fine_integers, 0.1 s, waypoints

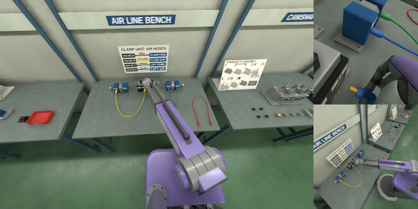R 733 162 41, 29 25 -92, 0 -96 -27, 0, tips 18 35 105, 19 59 104, 7 33 70, -8 28 64, -17 31 57. Base. Camera 28 169 855, 57 -3 -82, -5 -100 0
73271,16162,4134,-28438,595,-4167,0,1842,3503,10481,1887,5858,10356,703,3268,6989,-826,2850,6434,-1719,3095,5667,0,0,0

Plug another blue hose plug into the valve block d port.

73328,16245,4069,-28484,532,-4104,0,2152,6276,7786,2494,3453,8447,702,3286,6986,-869,2858,6260,-1642,3103,5746,33,36,0
